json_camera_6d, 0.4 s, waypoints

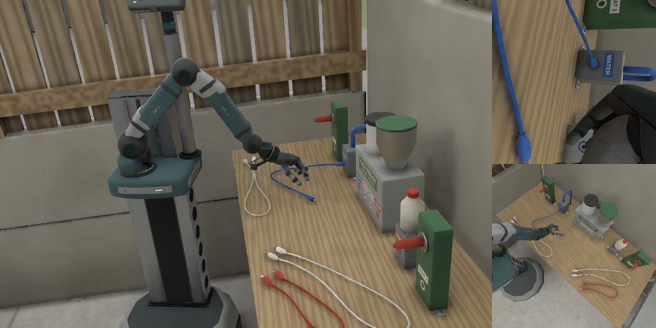R 213 61 1908, 54 82 -19, 73 -35 59, 13, tips 15 27 124, 16 67 125, 7 44 74. Base. Camera 1780, -11 -90 -42
{"arm": {"position": [0.213, 0.061, 1.908], "rotation": [-0.413, 0.459, 0.786, 0.730, -0.349, 0.587], "gripper": 0.013, "thumb": [0.015, 0.027, 0.124], "index": [0.016, 0.067, 0.125], "middle": [0.007, 0.044, 0.074]}, "base": [0.000, 0.000, 0.000]}

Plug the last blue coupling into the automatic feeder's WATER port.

{"arm": {"position": [0.241, 0.123, 1.925], "rotation": [-0.393, 0.460, 0.796, 0.740, -0.356, 0.571], "gripper": 0.013, "thumb": [0.015, 0.027, 0.124], "index": [0.016, 0.067, 0.125], "middle": [0.007, 0.044, 0.074]}, "base": [0.000, 0.000, -0.001]}
